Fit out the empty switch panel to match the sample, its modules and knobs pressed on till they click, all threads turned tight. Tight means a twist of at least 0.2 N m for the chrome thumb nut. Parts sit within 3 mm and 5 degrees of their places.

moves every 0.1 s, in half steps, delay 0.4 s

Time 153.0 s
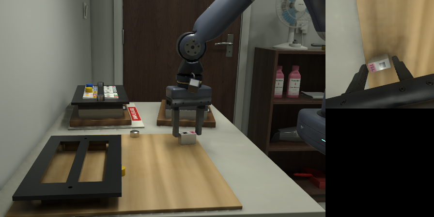C513 R517568464500600500406500467056e569442466

hold
hold
hold
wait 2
R500484500
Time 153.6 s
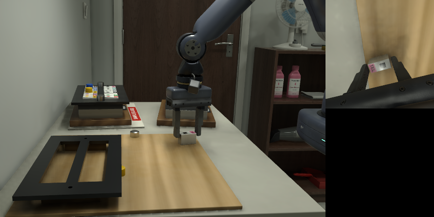C513 R517569464500600500406500466047e569442466

R500460500
R501426504
R504396510
R507394533500504500500
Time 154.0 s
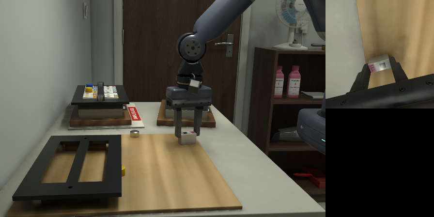C513 R517569464500600500406500466044e569442466

R512412567500508500500
R514442598499510499500
R517474618500512500500
R520496626500512500500
